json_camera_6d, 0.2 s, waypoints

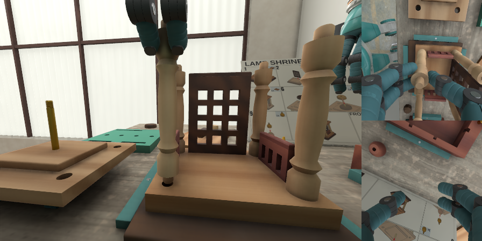R 358 -71 261, 0 99 14, -94 5 -35, 45, tips 0 -32 145, 12 30 146, -12 30 146. L -12 -73 120, -1 99 12, 11 -12 99, 12, tips 0 15 144, 12 -14 146, -12 -14 146. Base. Camera 117, 0 -99 -14
{"right": {"position": [0.358, -0.071, 0.261], "rotation": [0.354, 0.128, -0.926, -0.935, 0.047, -0.351], "gripper": 0.045, "thumb": [0.000, -0.032, 0.145], "index": [0.012, 0.030, 0.146], "middle": [-0.012, 0.030, 0.146]}, "left": {"position": [-0.012, -0.073, 0.120], "rotation": [-0.993, -0.023, 0.112, 0.114, -0.118, 0.986], "gripper": 0.012, "thumb": [0.000, 0.015, 0.144], "index": [0.012, -0.014, 0.146], "middle": [-0.012, -0.014, 0.146]}, "base": [0.000, 0.000, 0.000]}

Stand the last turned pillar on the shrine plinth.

{"right": {"position": [0.357, -0.071, 0.261], "rotation": [0.354, 0.128, -0.926, -0.935, 0.047, -0.351], "gripper": 0.045, "thumb": [0.000, -0.032, 0.145], "index": [0.012, 0.030, 0.146], "middle": [-0.012, 0.030, 0.146]}, "left": {"position": [-0.012, -0.067, 0.121], "rotation": [-0.993, -0.025, 0.111, 0.113, -0.121, 0.986], "gripper": 0.000, "thumb": [0.000, -0.011, 0.130], "index": [0.012, 0.007, 0.136], "middle": [-0.012, 0.008, 0.136]}, "base": [0.000, 0.000, 0.000]}
